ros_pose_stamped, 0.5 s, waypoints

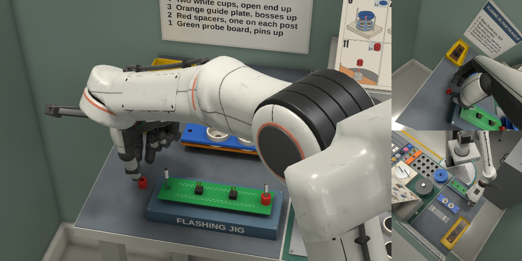R 662 -116 59, 0 0 -100, 57 -82 0, 28, tips 21 42 177, 34 91 178, 9 91 178, -14 57 94, -31 55 85. Base. Camera -105 412 892, 58 -51 -63, -68 -74 -3
pose: {position: {x: 0.6624, y: -0.1159, z: 0.0591}, orientation: {x: 0.955, y: 0.297, z: 0.000, w: 0.002}}
gripper: {position: 0.0281}
thumb: {thumb_x: 0.0214, thumb_y: 0.0418, thumb_z: 0.1765}
index: {index_x: 0.0340, index_y: 0.0911, index_z: 0.1782}
middle: {middle_x: 0.0090, middle_y: 0.0912, middle_z: 0.1782}
ring: {ring_x: -0.0138, ring_y: 0.0567, ring_z: 0.0941}
little: {little_x: -0.0305, little_y: 0.0555, little_z: 0.0846}
base: {forward: 0.0000, left: 0.0000, turn_left: 0.000}

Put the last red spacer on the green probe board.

pose: {position: {x: 0.6615, y: -0.1152, z: 0.0234}, orientation: {x: 0.955, y: 0.297, z: 0.000, w: 0.002}}
gripper: {position: 0.0282}
thumb: {thumb_x: 0.0217, thumb_y: 0.0418, thumb_z: 0.1765}
index: {index_x: 0.0339, index_y: 0.0912, index_z: 0.1782}
middle: {middle_x: 0.0090, middle_y: 0.0913, middle_z: 0.1781}
ring: {ring_x: -0.0138, ring_y: 0.0567, ring_z: 0.0942}
little: {little_x: -0.0300, little_y: 0.0555, little_z: 0.0843}
base: {forward: 0.0002, left: 0.0000, turn_left: 0.000}
